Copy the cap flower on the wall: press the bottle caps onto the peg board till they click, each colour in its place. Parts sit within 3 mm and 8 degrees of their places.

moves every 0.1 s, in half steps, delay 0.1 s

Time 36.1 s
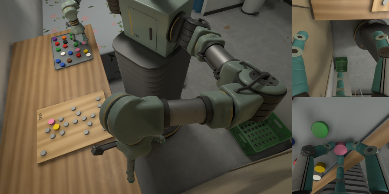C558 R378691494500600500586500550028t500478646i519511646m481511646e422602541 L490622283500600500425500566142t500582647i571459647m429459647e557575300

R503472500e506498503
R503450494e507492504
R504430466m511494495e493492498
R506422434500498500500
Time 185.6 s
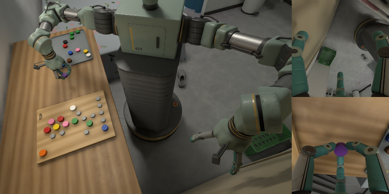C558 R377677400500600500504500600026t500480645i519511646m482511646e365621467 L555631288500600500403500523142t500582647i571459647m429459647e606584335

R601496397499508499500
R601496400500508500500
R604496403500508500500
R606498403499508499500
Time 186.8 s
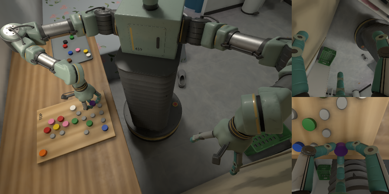C558 R427677353500600501516499599026t500481645i519511646m482511646e370600384 L555632288500600500403500523142t500582647i571459647m429459647e606583335

R528506480
R510502493
hold
hold
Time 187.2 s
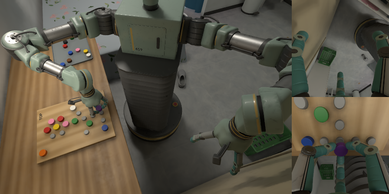C558 R433678349500600500517500598026t500481645i519511646m482511646e372601380 L555632288500600500403500523142t500582647i571459647m429459647e606584335

Rm511493495
R500500503
R500514500
R500528497
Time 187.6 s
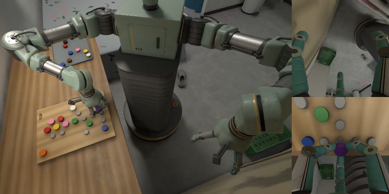C558 R433679349500600500517500598026t500481645i519511646m482511646e372601380 L555632288500600500403500523142t500582647i571459647m429459647e606584335

R500538497
R500540497
R500536500
R500530503
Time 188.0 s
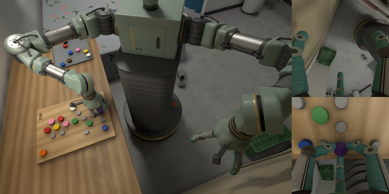C558 R433685348500600500517500598026t500481645i519511646m482511646e373606378 L555632288500600500403500523142t500582647i571459647m429459647e606584335

R500520503
R500512503
hold
hold
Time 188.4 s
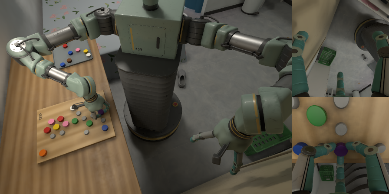C558 R433688348500600500517500598026t500481645i518511646m482511646e373608378 L555632288500600500403500523142t500582647i571459647m429459647e606584335

hold
R500504500t500518491i477486486m523487486
R500508500t500530481i464479470m537479470
R499514501t500535475i459476460m542476460
R499518501m541476461
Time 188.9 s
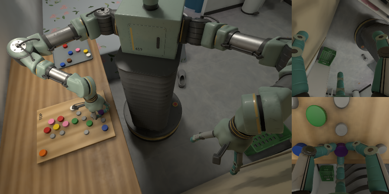C558 R433689348500600500517500598023t500482644i518511645m483511645e373608378 L555631288500600500403500523142t500582647i571459647m429459647e606584335

R499522501
R500526503t500533477i459476462m540476462
R500528503m540475462
hold
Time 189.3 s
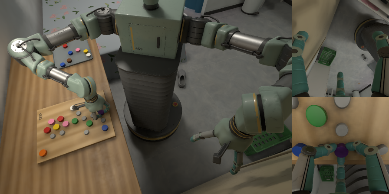C558 R433689348500600500517500598023t500483644i518511644m483512644e373608378 L555631288500600500403500523142t500582647i571459647m429459647e606584335

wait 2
R497532503
R497534503
R497536503
hold
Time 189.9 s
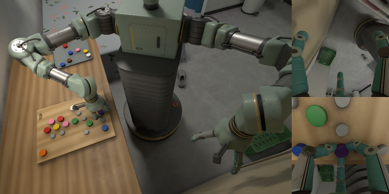C558 R433689348500600499517501598023t500483644i518511644m483512644e373609378 L555631288500600500403500523142t500582647i571459647m429459647e606584335

hold
R498520504t500525484i466480475m532479475
R498506504t500509496i487492494m513492494
R498502504t500499500i500500501m500500501
R498500504t500498500i501501500m499501500
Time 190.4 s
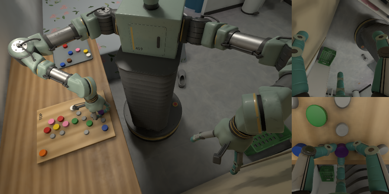C558 R433689348500600500517500598024t500483644i519512644m483512644e373608378 L555632288500600500403500523142t500582647i571459647m429459647e606584335

R498500504t500497500i502501500m498501500
Rt500496500i502501500m498501500
Rt500489501i508504501m492503501
Rt500489502i510505502m490504502
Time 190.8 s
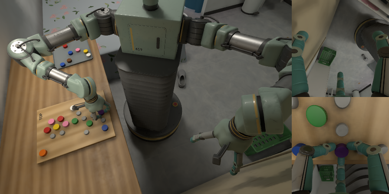C558 R433689348500600500517500598030t500479644i521513644m481514644e373608378 L555632288500600500403500523142t500582647i571459647m429459647e606584335

Rt500491502i512506502m488504502
Rt500493502i510505502m489504502
R498492504t500502500i497498500m503497500
R498474507t500518494i476486490m524486490
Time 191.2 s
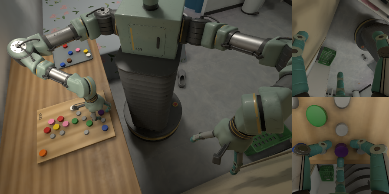C558 R433689348500600500517500598048t500469645i529517645m472516645e373608378 L555631288500600500403500523142t500582647i571459647m429459647e606583335

R497462508t500534483i458476473m542476472
R498460507t500537476i456474462m544475461
R498468504t500523485i467482473m535482471e500476503
R500478503t500524484i467482472
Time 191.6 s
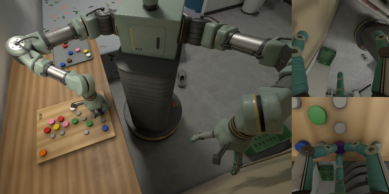C558 R432684349500600500517500598014t500485641i514507640m486505640e372605380 L555631288500600500403500523142t500582647i571459647m429459647e606583335

R500486500t500519489i476487481m526487480
Ri475487480m526487479
Rt500489509i509506511m492507510
Rt500497507m492506509
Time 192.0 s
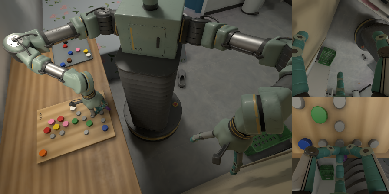C558 R432682349500600500517500598000t500492640i505502637m495501638e372603379 L555632288500600500403500523142t500582647i571459647m429459647e606583335

Rt500498506i507505508m494506508
Ri502502504m498502504
R500504503t500502500i500500501m500501501
R500526503i497499500m502499500
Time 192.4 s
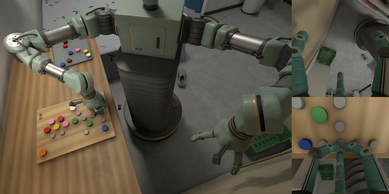C558 R432682349500600500517500598010t500489647i512507646m488506647e372603379 L555632288500600500403500523142t500582647i571459647m429459647e606583335

R500542503t500499500i498499500
R500536503t500499500m502499500
R500520503499500501500
R500510503
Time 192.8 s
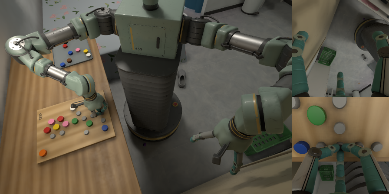C558 R433686349500600500517500598006t500489646i510506647m492505645e372606379 L555631288500600500403500523142t500582647i571459647m429459647e606583335

Rm498501502
hold
Ri498499499
Rm497502503
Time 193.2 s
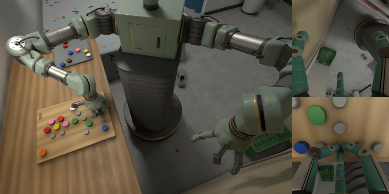C558 R433686349500600500517500598006t500488646i511506647m492505645e373606378 L555631288500600500403500523142t500582647i571459647m429459647e606583335

R499514501
R499518501m496502503
R497520503t500501500i497499499
hold
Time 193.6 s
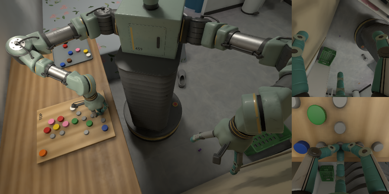C558 R433687349500600499517501598006t500489646i511506647m493505645e373606378 L555631288500600500403500523142t500582647i571459647m429459647e606583335

Rt500505498i492496496m504497499
Rm504497498
hold
hold
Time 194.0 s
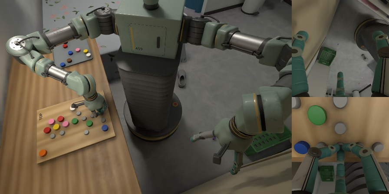C558 R432687348500600499517501598004t500490646i511507646m495503644e373606379 L555632288500600500403500523142t500582647i571459647m429459647e606584335

hold
R501522504
R501524504
R500526506
